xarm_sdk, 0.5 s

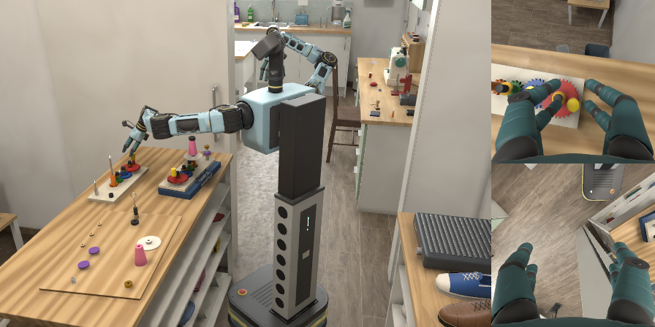R 392 -330 396, 0 0 -100, 0 100 0, 112, tips 19 -66 131, 19 66 131, -19 66 131, -19 -66 131. L 642 398 115, 39 36 -85, 68 -74 0, 34, tips 19 25 131, 19 -25 131, -19 -25 132, -19 25 131. Base. Camera -1185 1294 979, 67 -61 -43, -67 -74 -1
right.set_servo_cartesian([392.2, -330.3, 396.5, -180.0, -0.1, -180.0])
right.set_gripper_position(850)
right.move_thumb(18.6, -65.9, 131.1)
right.move_index(18.6, 65.7, 131.2)
right.move_middle(-18.6, 65.7, 131.2)
right.move_ring(-18.6, -65.7, 131.2)
left.set_servo_cartesian([641.9, 397.6, 115.2, 179.8, -32.1, 42.7])
left.set_gripper_position(260)
left.move_thumb(18.6, 25.4, 131.0)
left.move_index(18.6, -25.0, 131.0)
left.move_middle(-18.6, -25.3, 131.5)
left.move_ring(-18.6, 25.0, 131.0)
base.move(0.0, 0.0, 0.0)

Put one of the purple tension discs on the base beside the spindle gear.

right.set_servo_cartesian([392.1, -330.3, 396.5, -180.0, -0.1, -180.0])
left.set_servo_cartesian([641.9, 397.7, 102.9, 179.8, -32.0, 42.6])
left.set_gripper_position(258)
left.move_thumb(18.6, 25.3, 131.0)
left.move_index(18.6, -25.4, 131.1)
left.move_middle(-18.6, -25.6, 131.4)
left.move_ring(-18.6, 25.6, 131.1)
